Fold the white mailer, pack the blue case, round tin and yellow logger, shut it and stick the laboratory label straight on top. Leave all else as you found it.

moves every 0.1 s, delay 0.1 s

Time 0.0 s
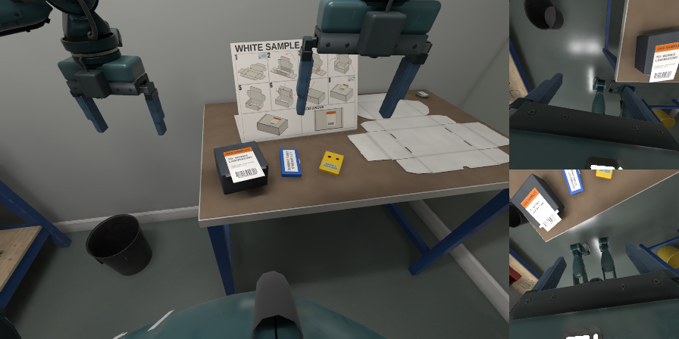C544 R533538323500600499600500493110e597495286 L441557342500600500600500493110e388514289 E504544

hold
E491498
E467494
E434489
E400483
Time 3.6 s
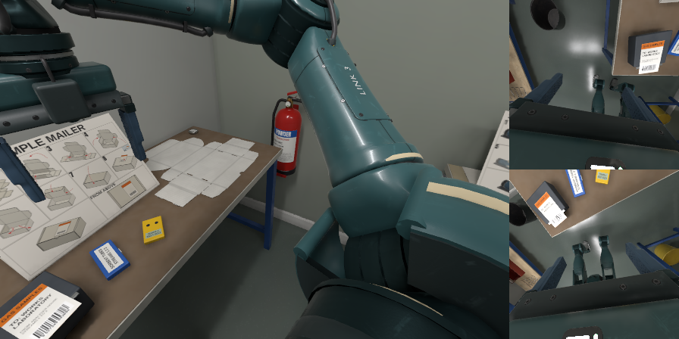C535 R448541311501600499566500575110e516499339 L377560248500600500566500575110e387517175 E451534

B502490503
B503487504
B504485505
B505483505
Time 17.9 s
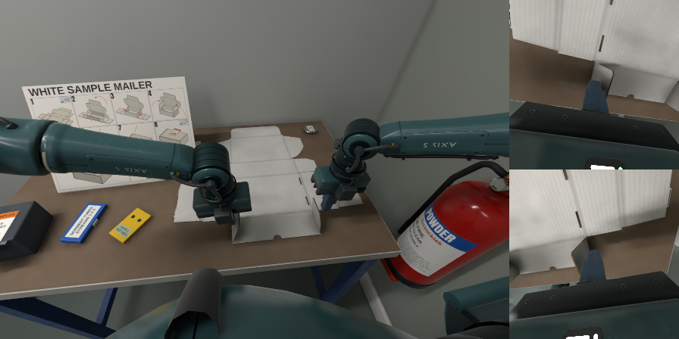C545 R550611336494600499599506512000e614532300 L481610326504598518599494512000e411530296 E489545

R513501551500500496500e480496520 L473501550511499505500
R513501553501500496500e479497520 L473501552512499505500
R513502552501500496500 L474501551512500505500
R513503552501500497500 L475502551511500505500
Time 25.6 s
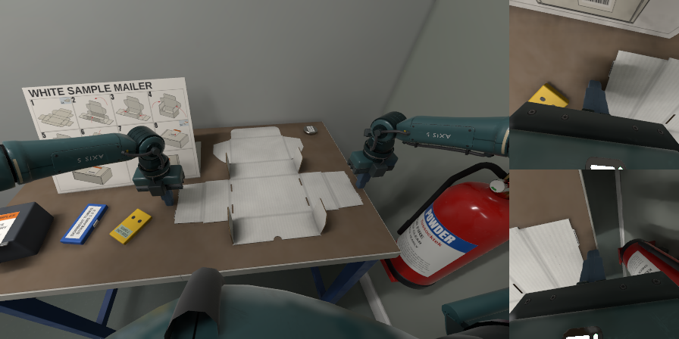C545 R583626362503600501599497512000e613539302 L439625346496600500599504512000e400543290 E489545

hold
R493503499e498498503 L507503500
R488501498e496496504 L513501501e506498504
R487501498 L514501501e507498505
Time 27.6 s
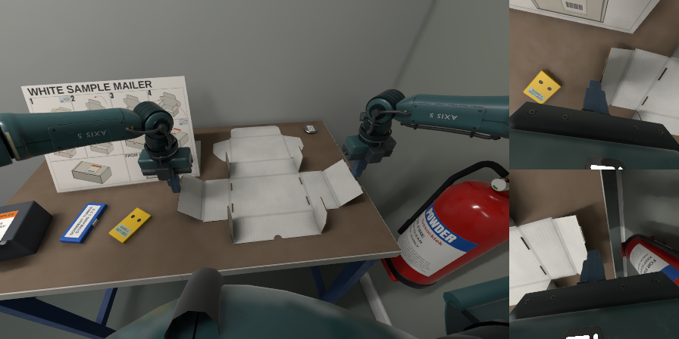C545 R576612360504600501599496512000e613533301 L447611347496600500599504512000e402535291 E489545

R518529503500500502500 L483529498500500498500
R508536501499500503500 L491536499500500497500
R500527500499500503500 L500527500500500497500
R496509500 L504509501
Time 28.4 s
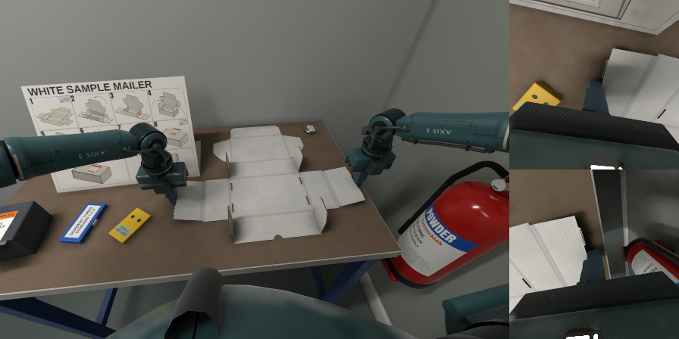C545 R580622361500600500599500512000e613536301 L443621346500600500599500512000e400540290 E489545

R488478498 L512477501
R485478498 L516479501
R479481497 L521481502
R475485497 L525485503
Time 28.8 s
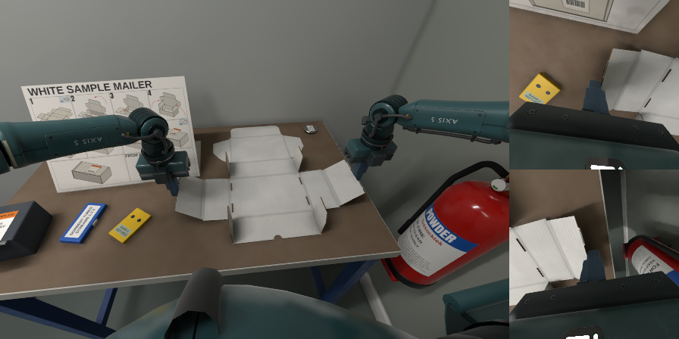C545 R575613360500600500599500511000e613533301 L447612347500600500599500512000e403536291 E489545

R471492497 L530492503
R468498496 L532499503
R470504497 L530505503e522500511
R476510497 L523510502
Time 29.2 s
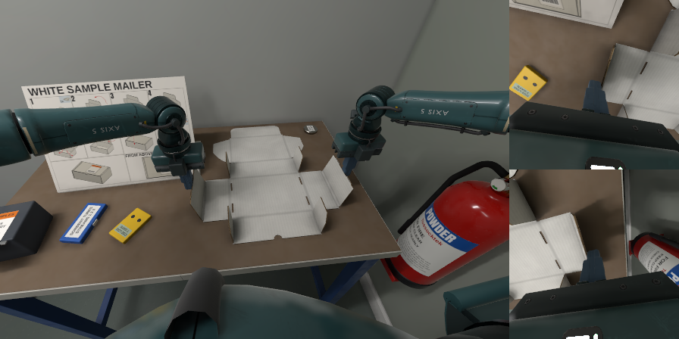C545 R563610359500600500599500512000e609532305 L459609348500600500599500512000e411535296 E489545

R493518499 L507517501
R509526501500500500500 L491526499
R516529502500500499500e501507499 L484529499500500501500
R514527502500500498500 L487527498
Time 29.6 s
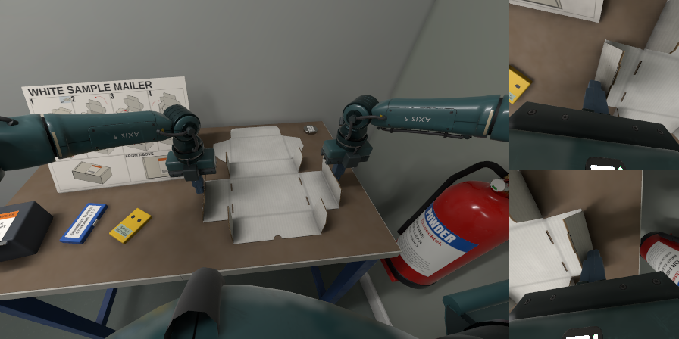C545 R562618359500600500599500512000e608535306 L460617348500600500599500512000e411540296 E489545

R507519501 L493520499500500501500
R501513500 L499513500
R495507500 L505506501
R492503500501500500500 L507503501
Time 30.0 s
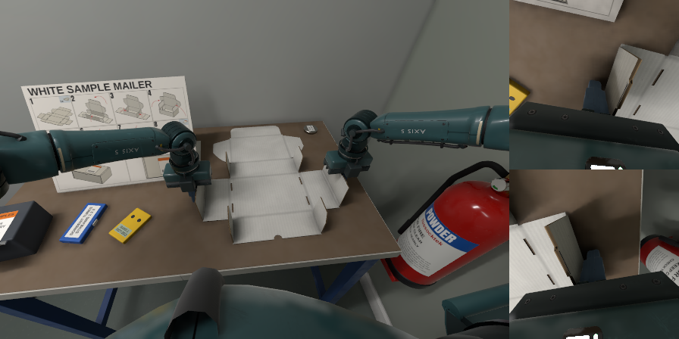C545 R564625359502600500599498512000e606537308 L458624348499600500599501512000e412543296 E489545

L506501501
hold
hold
hold
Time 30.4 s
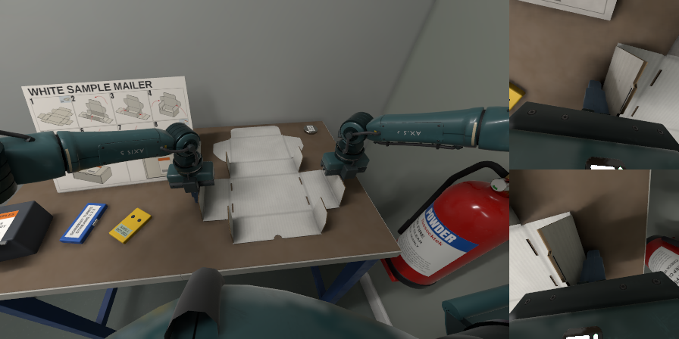C545 R563625359502600501599498512000e606537308 L459624348498600500599502512000e413543297 E489545

R498493499500500501500 L503493500500500499500
R497485499499500502500 L504485500500500498500
R495480499 L506480500
R492479499 L507480501
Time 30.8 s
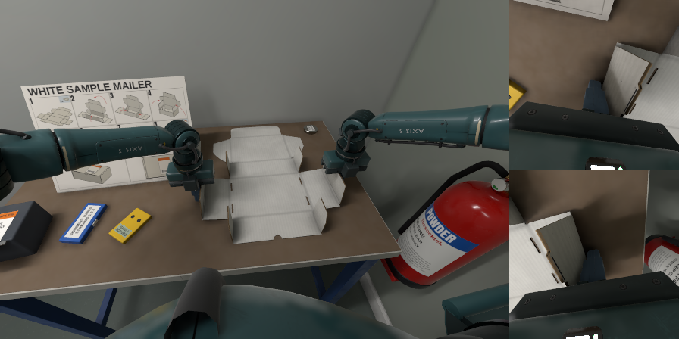C545 R562623359501600500599499512000e607536307 L460621348499600500599501512000e412542296 E489545

R489479499 L510480502
R487479499 L514480501
R483481498 L519480501
R478482497 L522481502
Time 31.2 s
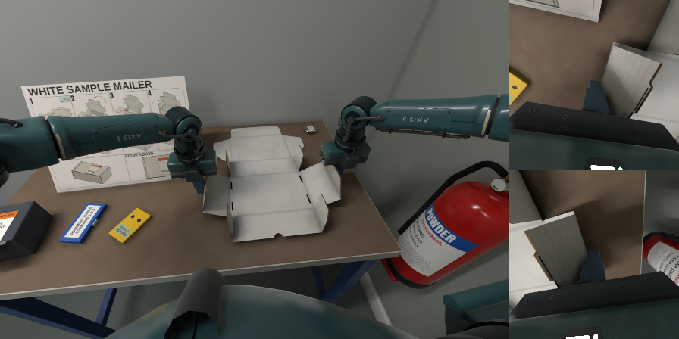C545 R558613358500600500599500512000e606532307 L464612348500600500599500512000e415537297 E489545

R473485497 L526485503
R469489496e485493511 L530489504
R466495496e481492513 L534495504
R470499497e482496512 L530499504
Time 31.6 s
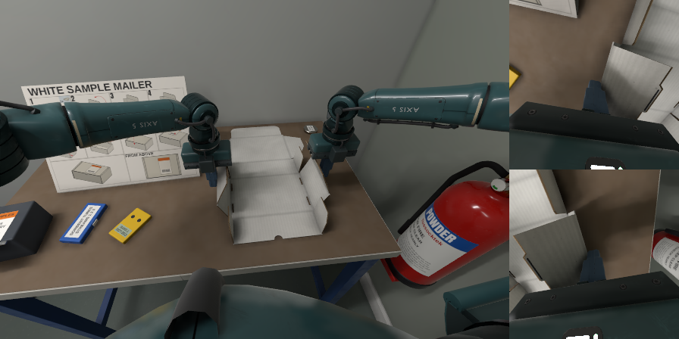C545 R547608357500600500599500512000e600530312 L476607350500600500599500512000e424535301 E489545

R499501500 L501502500
R531500504 L470500497
R550500506 L450500495
R550500503 L450498494
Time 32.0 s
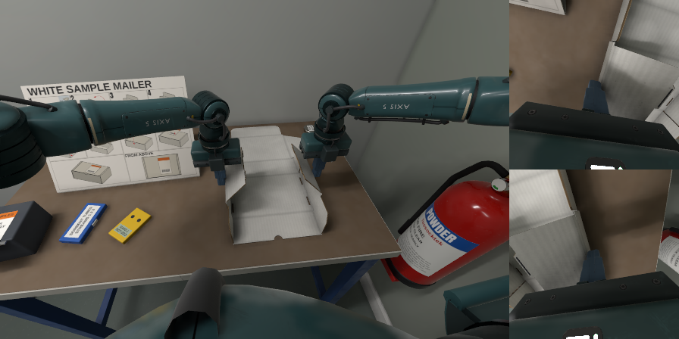C545 R550608357500600500599500512000e605530309 L473607350500600500599500512000e418535298 E489545

R539497485498500500500 L462487495500495500500
R526493464496500499500 L477472498500490500500e481482490
R518489453495500499500 L489466499500485500500e491479494
R514489451495500499500 L495468499500482500500e496481496
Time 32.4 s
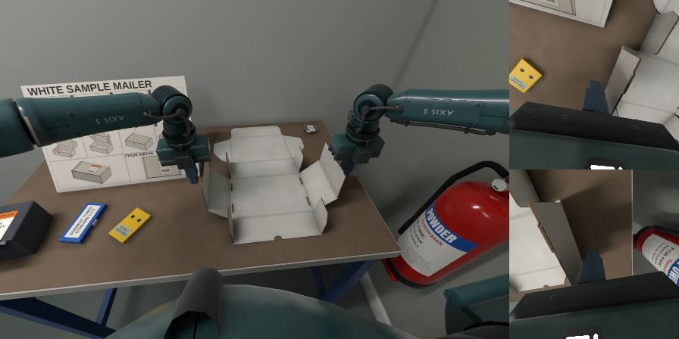C545 R564606349500600496599500512000e616531297 L459600348500600500598500521000e408529294 E489545

R506491451495500499500 L502471499499481500500
R498495451495500499500 L509472500499480500540
R486507457494500499500 L516475500500480500540
R477521464494500499500e495500509 L521480501500480500540
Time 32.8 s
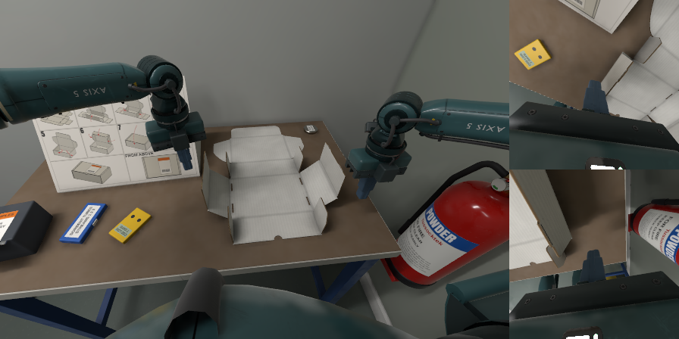C545 R566603329501599490599500512000e622532289 L461587348500600500588500547005e410523294 E489545

R472530469494500499500e487500520 L525487502500481500540
R471531471494500500500 L528493502500481500540
R466528478495500500500 L530497502500481500540
R464522486497500500500 L531499503500480500538
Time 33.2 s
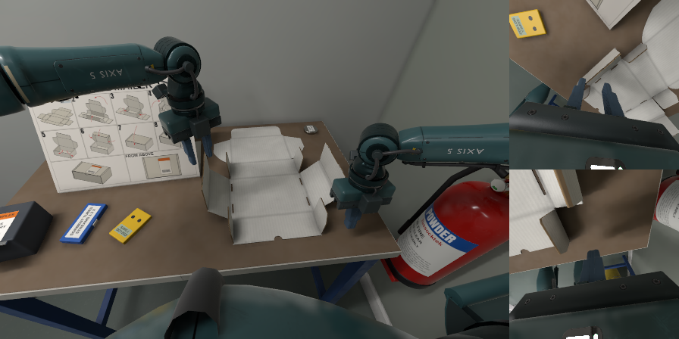C545 R554615316502598481599500512000e615534299 L471582348500600500572500570041e419521297 E489545

R475512494 L530501503500480500500
R490504498 L530502503500480500500
L530503502500481500500
L530506502500481500500
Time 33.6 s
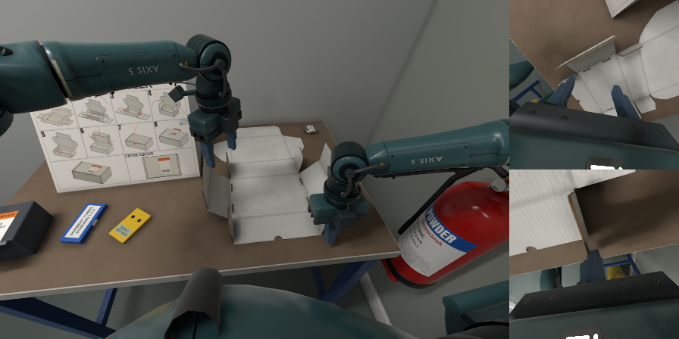C545 R546619313503598480599500512000e610535304 L484583350500600500549500587074e430521300 E489545

L526512503500480500500
L522518502500480500500
L515525501500480500500
L508528501501481499500
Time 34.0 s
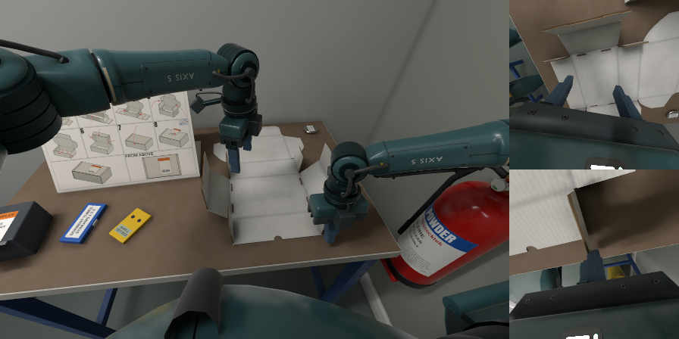C545 R546619313502598480599500512000e610535304 L493587350500600499525501597074e438523302 E489545

R500500500499500500500 L504530501501481499500
L501531500500481500500
L501536500500485500500
L500542500500490500500e505520501
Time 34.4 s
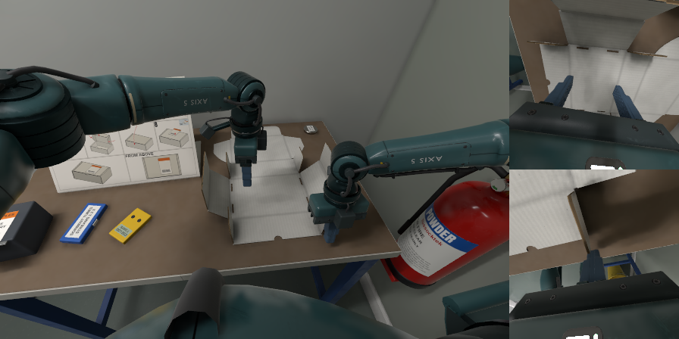C545 R546619313502598479599500512000e610535304 L496601351500600500495500600074e441532303 E489545

L500550500500495500500e508524500
L500552500
L500541500
L500525500
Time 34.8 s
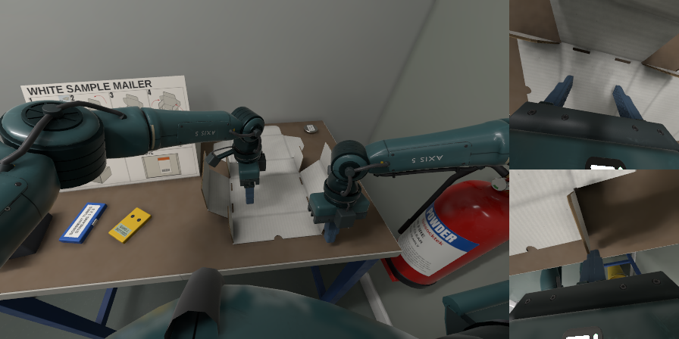C545 R546618313502598479599500512000e610535304 L496621351500600499488500599074e444542303 E489545

L500511500
L500510500
hold
hold
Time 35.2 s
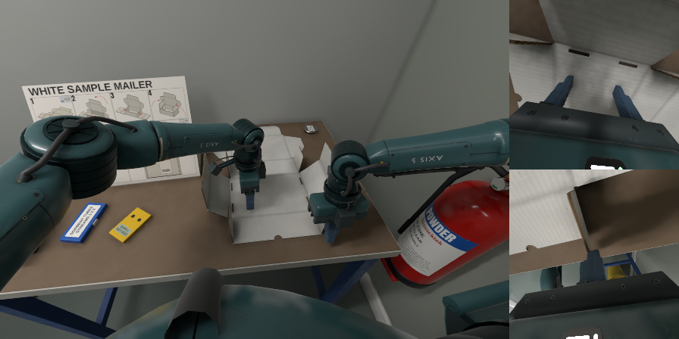C545 R546618313502598479599500512000e610535304 L496623351500600500488500599073e445542303 E489545

hold
hold
R500500502
hold
hold
R500501502
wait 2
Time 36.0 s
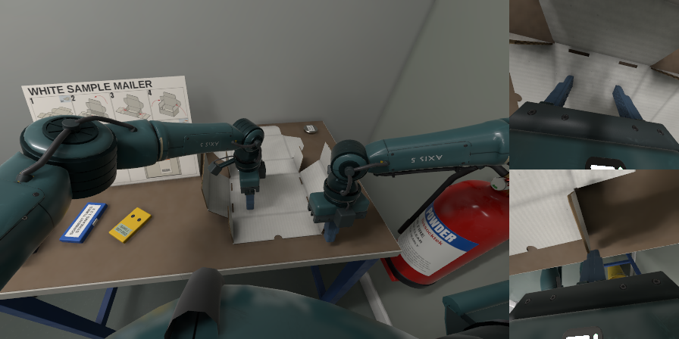C545 R546618314502598479599500512000e610535305 L496623351500600500488500599073e445542303 E489545

R500500507
R499498514e496495504
R498486519501500500500
R498473522502500500500
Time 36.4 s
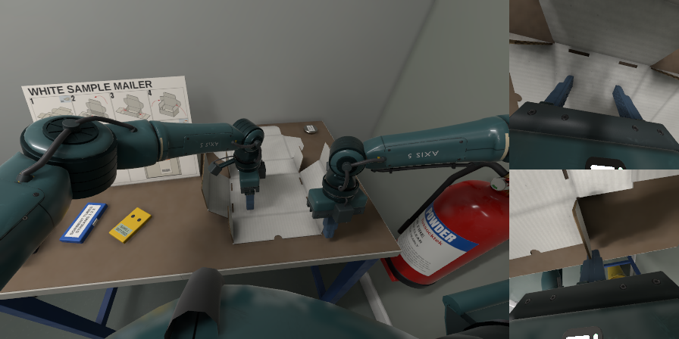C545 R546618317502598479599500512000e609535305 L496623351500600500488500599073e445543303 E489545

R497471528504500501500
R496476535506500501500
R495485539508500501500
R494493542509500501500
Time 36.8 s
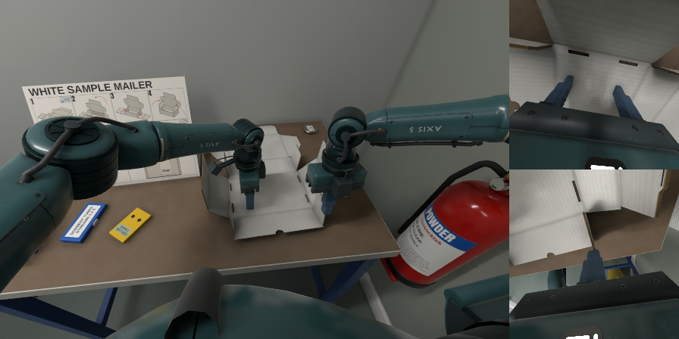C545 R544605330502599486599500512000e608529307 L496623352500600500488500599074e445543304 E489545

R495503539508500501500e489497509
R496511533506501500500
R498516525504500500500
R499516521503500500500
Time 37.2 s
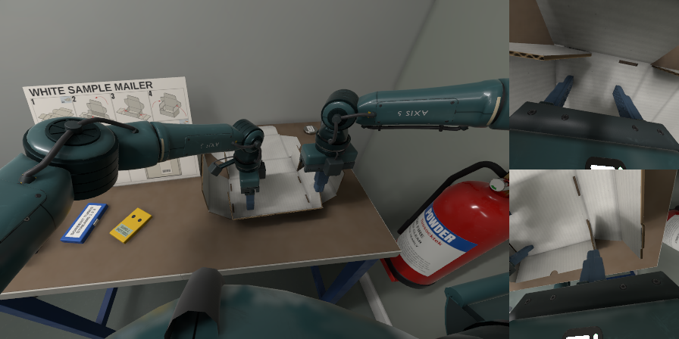C545 R542605343500600496599500511000e604528310 L496623352500600500488500599074e445543304 E489545

R500503525502500500500
R500490535502500500500
R497487548505500501500
R494494554506500501500
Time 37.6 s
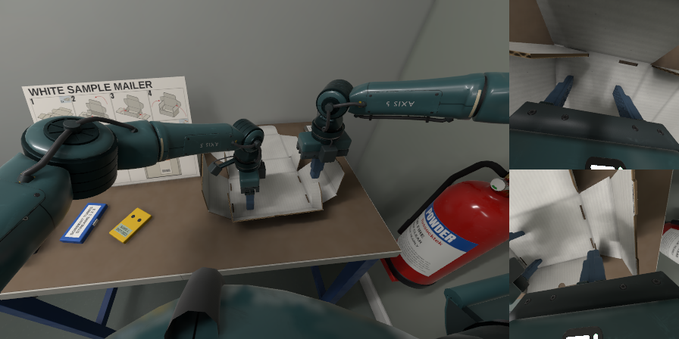C545 R541602357500600501599500511000e599528313 L496623352500600500488500599074e445543303 E489545

R493502557506500501500
R493502558507500501500e470504517
R493503558507500501500e467504516
R494504557508500501500
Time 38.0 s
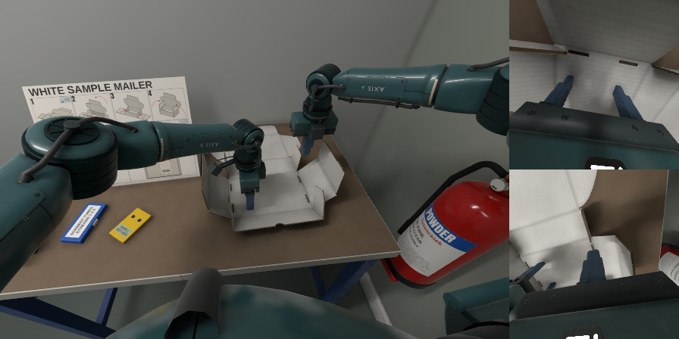C545 R538602380499600510599500511000e587530320 L496623351500600500488500599074e445543303 E489545

R494512554507500501500
R495522547507500501500
R496538531506500500500
R498547517505500500500
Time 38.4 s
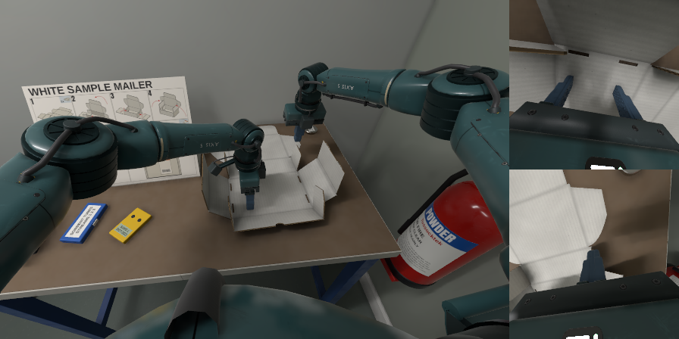C545 R536610398498598519599500511000e573538325 L496623351500600500488500599074e445543303 E489545

R500535506
hold
R500502501
hold
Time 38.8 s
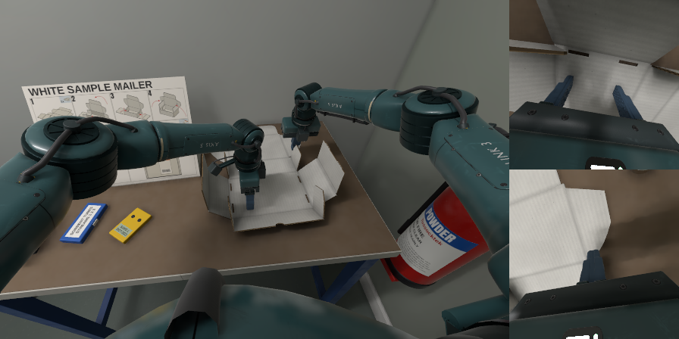C545 R536618400498598521599500511000e571543325 L496623352500600500488500599074e445543303 E489545

hold
R498502498500498500500
R497499494500495500500
R499487488
R502474482
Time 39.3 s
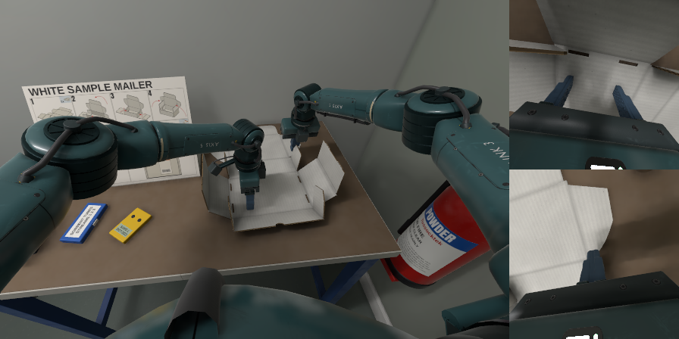C545 R535618398497598521599500516000e574541324 L496623351500600500488500599074e445543303 E489545

R505471475
R506476468
R506488462
R506499460
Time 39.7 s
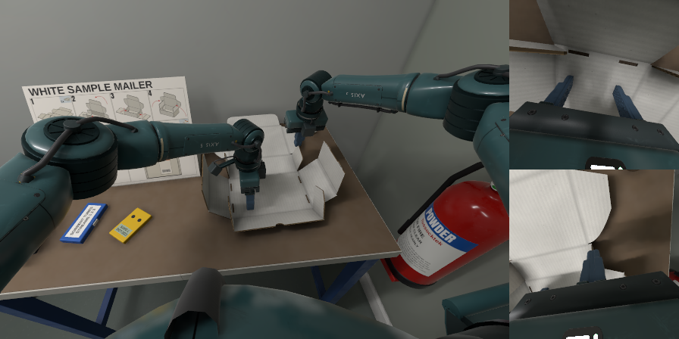C545 R537605388496597523599500516000e588532320 L496623351500600500488500599074e445543303 E489545

R506508463e521493489
R505513469
R504517475
R504519481
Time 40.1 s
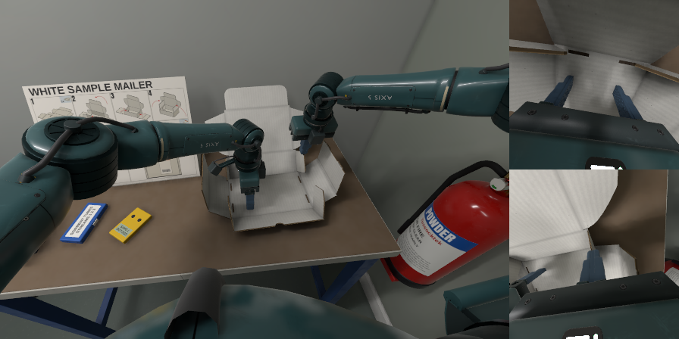C545 R538604374496597522599501516000e596529315 L496623352500600500488500599074e445543304 E489545

R503517490
R502514497
hold
hold
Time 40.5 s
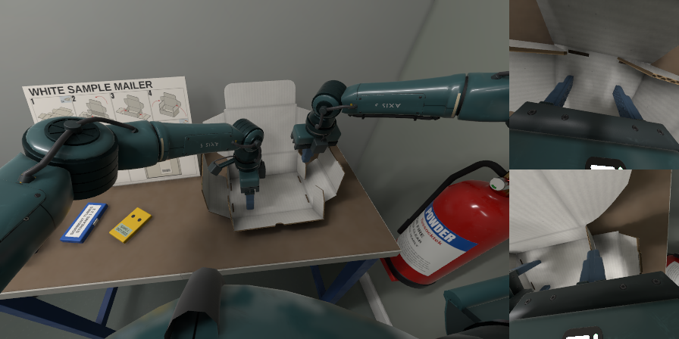C545 R539605370496598521599501516000e597529315 L496623352500600500488500599074e445543304 E489545

L500489497500500500518
L500467496
L500448498501499500500
L499447495500499500500
